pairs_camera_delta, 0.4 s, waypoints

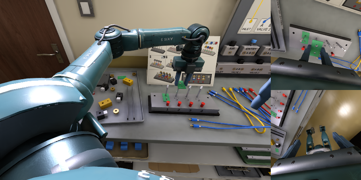R 264 49 173, 0 77 64, 70 46 -55, 110. L 213 -33 531, 0 77 64, 100 3 -4, 33. Base. Head 46 40. Camera 1354, 0 -77 -64

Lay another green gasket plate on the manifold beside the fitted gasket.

R: position x=+0 y=+0 z=+0 | L: position x=+0 y=+14 z=+11 rotation rx=+0.5 ry=+0.4 rz=+0.3 grip=-33 | head pan=-0.1 tilt=+0.0
